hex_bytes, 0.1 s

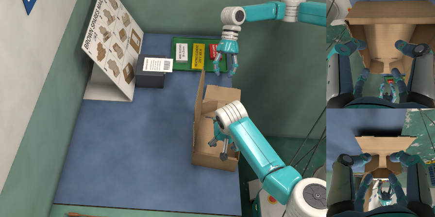R 230 951 965, -13 76 -63, 59 -46 -67, 48, tips 0 -31 123, 31 0 123, 0 30 124, -31 0 123. L 199 931 657, 9 93 35, -83 26 -49, 70, tips 0 42 123, 41 0 123, 0 -41 123, -41 0 123. Base. Camera 1821, 0 77 64, 100 0 0

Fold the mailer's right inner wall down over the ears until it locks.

84C7F385A8017F780793A8008008008008008008008008008008008006F277385F80080F7FE71C800800800800800800800800800800800800800800800
